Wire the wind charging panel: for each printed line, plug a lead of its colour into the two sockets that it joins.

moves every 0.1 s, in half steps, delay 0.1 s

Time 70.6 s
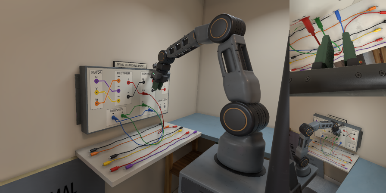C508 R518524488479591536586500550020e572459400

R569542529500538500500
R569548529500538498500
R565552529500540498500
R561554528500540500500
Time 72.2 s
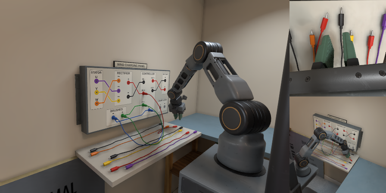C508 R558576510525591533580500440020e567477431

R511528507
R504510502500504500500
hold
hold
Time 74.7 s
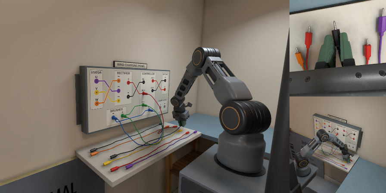C508 R567585507527592529574500432013e569481435

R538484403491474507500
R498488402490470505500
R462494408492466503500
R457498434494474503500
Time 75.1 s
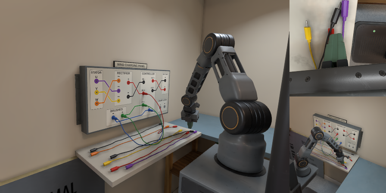C508 R571582486517594529586500449000e575469422

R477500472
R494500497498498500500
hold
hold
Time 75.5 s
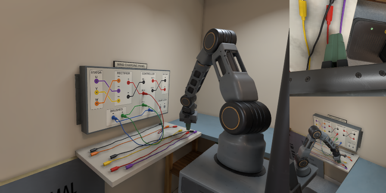C508 R567581480514595528590500456000e574466417

R503500510502510500510
R508502519504520498500
R511502527506530497500
R511502531506534495516
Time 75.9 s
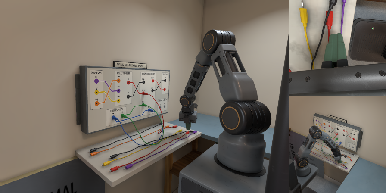C508 R568582483518594528585500448000e574467419

R514500533506538495500
R514500535506538495513
R514500535506538495500
R512502533505536493504
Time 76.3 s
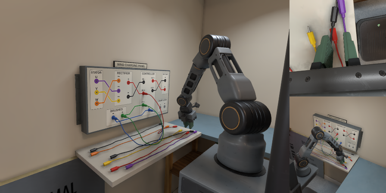C508 R571582490528593526568500426022e572470424

R511502527505530493500
R508500519504524496500
R505500512502514498500
hold
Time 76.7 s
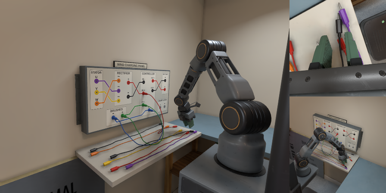C508 R573582495536591521551500414026e571474429

hold
hold
R504504500497502506497
R506512499491504513495
R510518501490508519500
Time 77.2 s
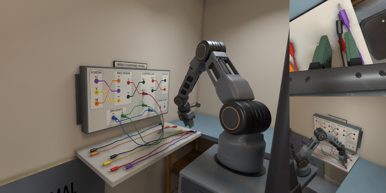C508 R573583495535591520550500413026e571475430

R512520503488508523500
R510518503488506523500
R508514501492506519500
hold
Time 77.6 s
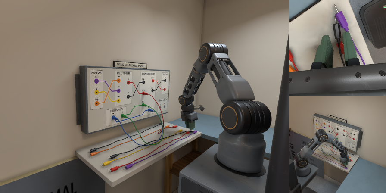C508 R575586496522597511545500411021e575477433

R502502500
R500500500498500500500
hold
hold
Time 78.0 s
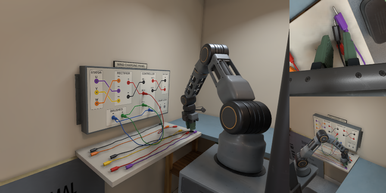C508 R576587496518598508543500410021e576478433

R502510500502500498500
R502518502
R502522502502502496500
R502518502
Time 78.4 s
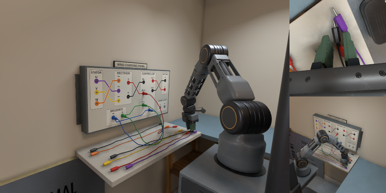C508 R576589496518598509543500410021e576479434

R500512502502502498500
hold
hold
R500498500500500500479
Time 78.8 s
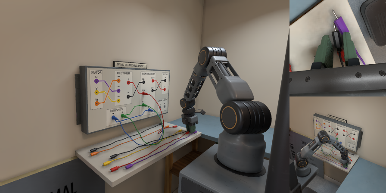C508 R576592497521597509542500409021e576480436

hold
hold
hold
hold
hold
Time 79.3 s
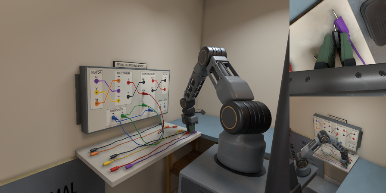C508 R576592497521597509542500409013e576480436

hold
hold
R495470494500498500500
R487440489500492500500
R478430478500480498500
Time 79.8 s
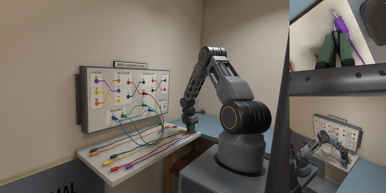C508 R575588496520597510543500410012e576476432

R471438469502470498500
R466442463502464498500
R464442462502462496500
R462444462502462496500
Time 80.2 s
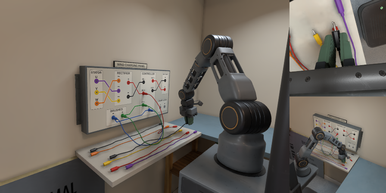C508 R570576490519597515560501420012e575469422

R458448462502464498500
R456450461502462498500
R454452461502462498500
R450452461502462498500
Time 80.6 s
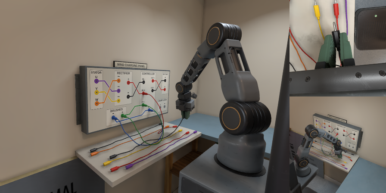C508 R561564482516596522580500440012e575462409

R447454459502464498500
R447456459502464500500
R447456459502462500500
R445456460504462500500
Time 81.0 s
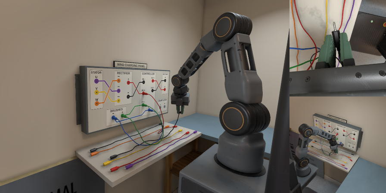C508 R550554473511595528593500464012e576458397

R443456458504462500500
R443458460502462500500
R442462464502464500500
R438464466504464500500
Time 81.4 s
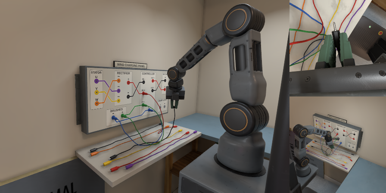C508 R539545464503595532600500492012e579456387

R434468469504462500500
R433470473504462502500
R431474477502462502500
R426480484502462502500
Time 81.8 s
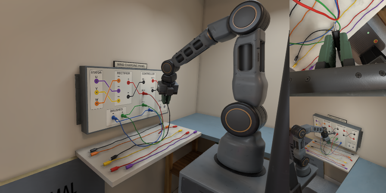C508 R525538457494593535598499519012e581456383

R422486488504462502500
R417494497504462504500
R412498501504464504500
R408504508504464504500
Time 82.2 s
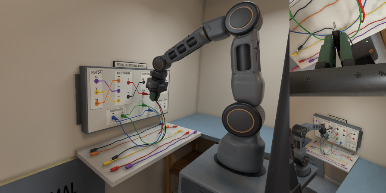C508 R509534454483592534589500546012e577456386

R411506510502464504500
R421506510502468504500
R437506509502474504500
R464504504502484502500
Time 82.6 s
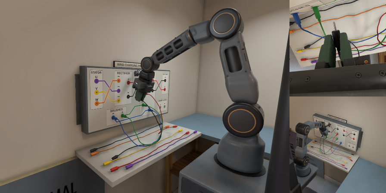C508 R490535456472591531574500567012e567459393

R488500501
hold
hold
R499492510500502500500
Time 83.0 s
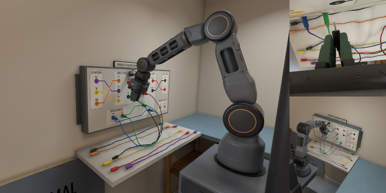C508 R485536456469591529569500572012e564460395

R498484518
R496486521500502500500
R494492519
R492496515
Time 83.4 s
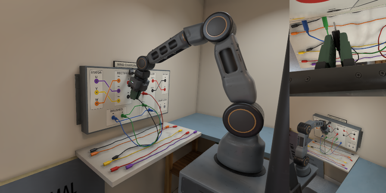C508 R484533459470591530570500572012e564460396

R491498513
R489500511
R487500511
R485500514
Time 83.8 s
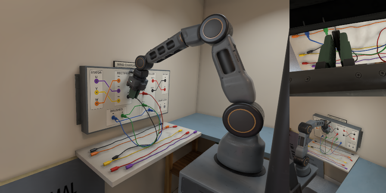C508 R482533462470591530570500571012e561461398

R484500516
R484500518
R484500518
hold
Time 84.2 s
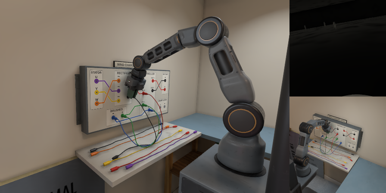C508 R480533464470591529570500571012e559463400

hold
R496500504
R502500498
R504498498
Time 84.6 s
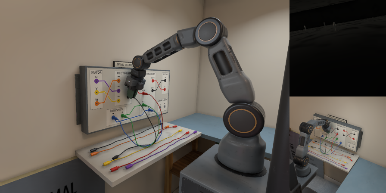C508 R480533464471591529570500571012e559463400

R504498498
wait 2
R502498500500500500515
R500498500
hold
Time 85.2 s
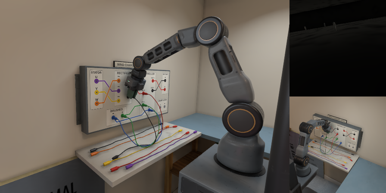C508 R480533464470591530570500571012e559463400

hold
hold
hold
hold
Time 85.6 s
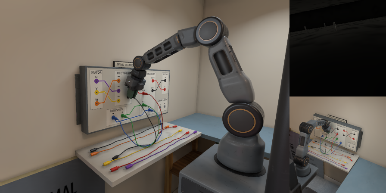C508 R480533464470591530570500571018e559463400

hold
R509478491
R518456478500496500496
R522456459500482500500
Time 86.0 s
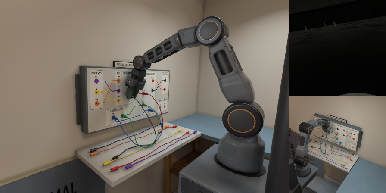C508 R480531464470591530570500571027e560462399

R520474446500470500495
R518494442500464498500
R516508442498462498500
R512520446498462498500
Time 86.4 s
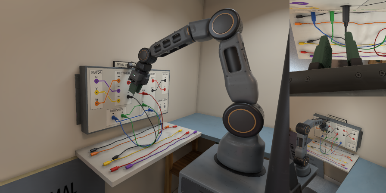C508 R485525453465590524555499583027e568458392

R510526447498462500500
R508532447500464500500
R508536447500464498500
R509538449500462498500
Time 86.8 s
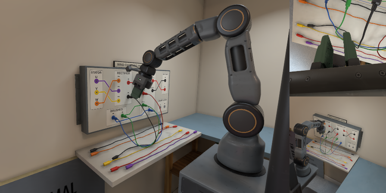C508 R488530442460591513531500595022e573457388

R509538449498462500500
R509540449498462500500
R509542449500462500500
R509542451500462500500
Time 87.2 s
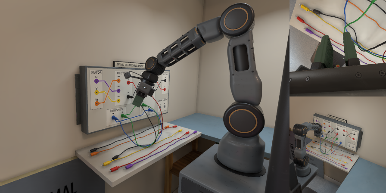C508 R490539431458591501503500600022e574457387

R509542451500462500500
R507544451500462498500
R507544451500464498500
R507544453498464500500
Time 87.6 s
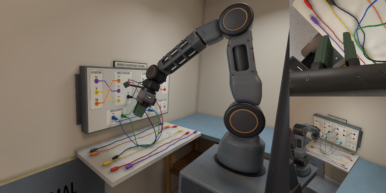C508 R491548420460591490475500597022e572457387

R505546455498462500500
R501548458500462500500
R500550458500462500500
R500552460500462500500
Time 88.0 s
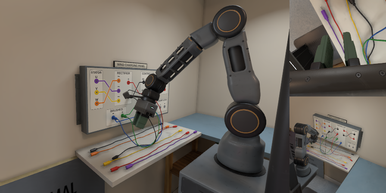C508 R492558410464591479450500587022e568458389

R496556466500464500500
R489560471498464500500
R482564478498464502500
R468562497498466502500
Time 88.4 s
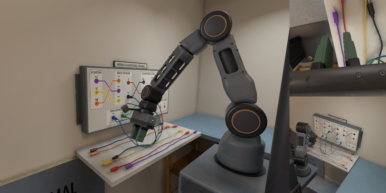C508 R492570402471591470428500570022e557462393

R452554519500472500500
R442536540500482500500
R439518553
R444508556
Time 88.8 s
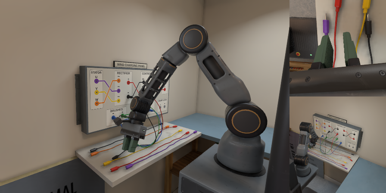C508 R482582405478591464415500553022e543471400

R451506549
R471504529
R491500511
hold
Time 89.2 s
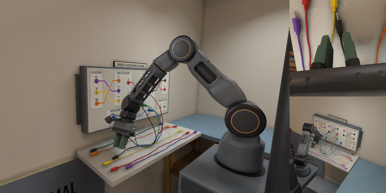C508 R472583415478591464415500553022e536478406

hold
R491520495
R485540490
R487544491
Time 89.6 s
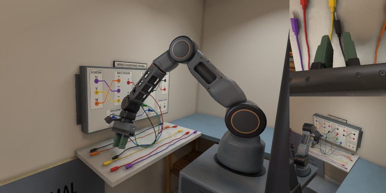C508 R472584415477591464415500553022e536478406

R496534498
R500522500
R498512500
hold
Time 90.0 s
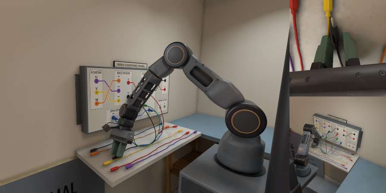C508 R470592414477591464415500553022e531483407

R502500498500500500497
R502500496500500500497
R501500494
R499500492
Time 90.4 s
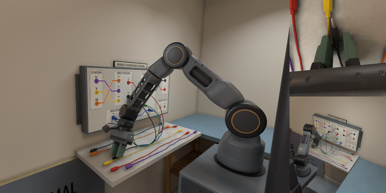C508 R470592413478591464415500553019e531483407

R495502492
R495502492
R497504494
R498504496500500500481
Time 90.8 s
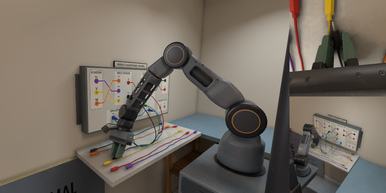C508 R469592412478591464415500553019e531483406

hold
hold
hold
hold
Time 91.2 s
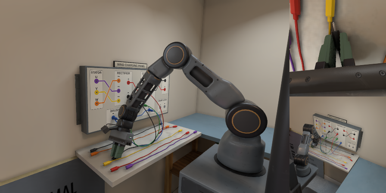C508 R469592411478591464415500553012e531483406

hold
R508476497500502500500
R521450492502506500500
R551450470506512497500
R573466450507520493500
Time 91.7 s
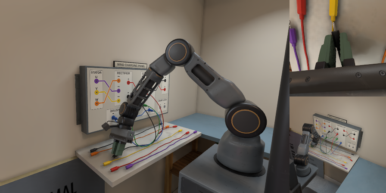C508 R471587411477591465416500555012e534479404

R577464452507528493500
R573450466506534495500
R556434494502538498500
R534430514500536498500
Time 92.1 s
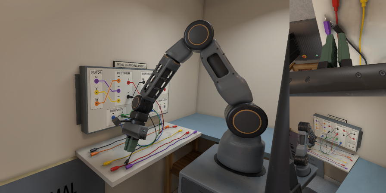C508 R487579402474593475429499570002e549466395

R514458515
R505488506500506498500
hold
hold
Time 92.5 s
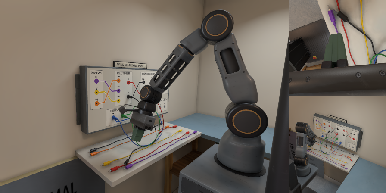C508 R491569404471594479441500581000e559461391

R498506500498492502500
R492512501496484504510
R488518501495476507508
R486522500493468507509
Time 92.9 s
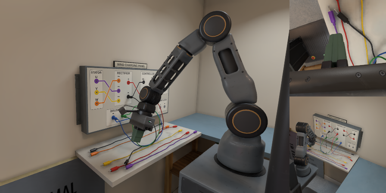C508 R491571404471593477437500577000e557462392

R484524502493466507500
R486524501493466507504
R486524501493466507500
R486524501491466507504
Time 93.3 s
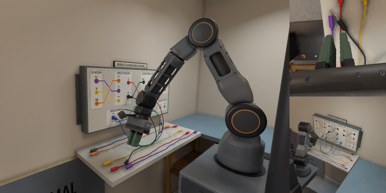C508 R487576404475590464418500557012e548467399

R486524501490466505500
R488524501490466503503
R488524501490466503500
R488524501490468503500
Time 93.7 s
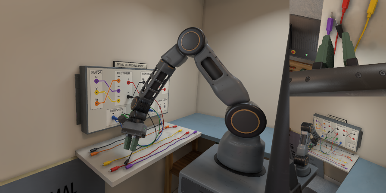C508 R485581404481586453407500538019e542472403

R490520501492472503500
R492514501494480503500
R496508500496490500500
hold
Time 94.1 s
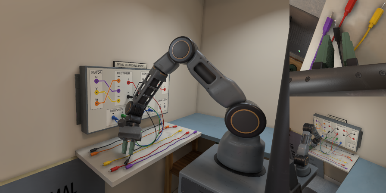C508 R482585404490583445402500518019e536478406

hold
hold
R500516496502504500500
R499530492504506500500
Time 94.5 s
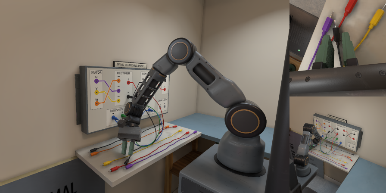C508 R482586404491583444401500517019e535479407

R499530488
R499520490500502500500
R499512494500502500500
hold
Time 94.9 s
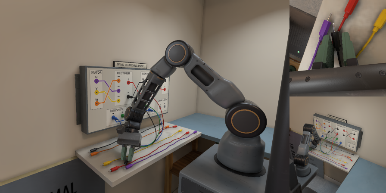C508 R482591402489583446402500520019e533481407

R500502498
R500502498500500500482
hold
hold
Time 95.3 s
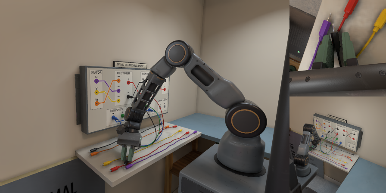C508 R482591402489584446402500520018e533481407

hold
hold
hold
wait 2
R504472504502502500500
